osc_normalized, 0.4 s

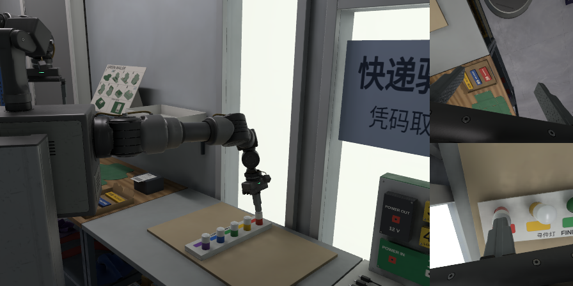R 365 -746 101, -17 -14 -98, -58 82 -1, 0. L 453 34 541, 0 0 -100, 0 100 0, 110. Base. Camera -973 -303 737, 95 -19 -25, -19 -98 0

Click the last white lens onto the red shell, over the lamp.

[0.005, -0.001, 0.105, 0.000, 0.000, 0.000, 1.00, 0.000, -0.002, 0.000, 0.000, 0.000, 0.000, -1.00, 0.000, 0.000, 0.000]
